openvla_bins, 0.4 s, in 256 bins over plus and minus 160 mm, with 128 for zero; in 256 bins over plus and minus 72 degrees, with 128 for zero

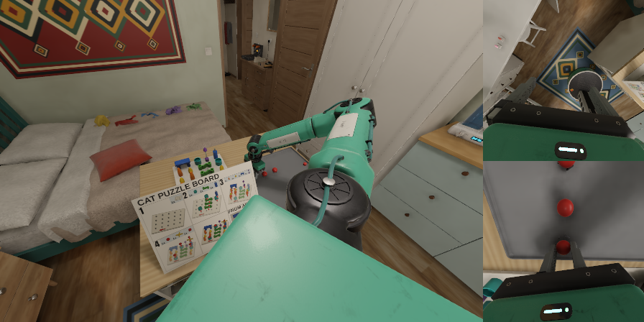R 63 76 873, -1 73 69, 60 55 -58, 28. L -645 313 27, 0 73 68, 57 -56 60, 110. Base. Head -55 43. Camera 695, 0 -73 -68

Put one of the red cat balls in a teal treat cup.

74 90 96 128 127 127 0 128 128 128 128 128 128 255 128 128 128 128 128
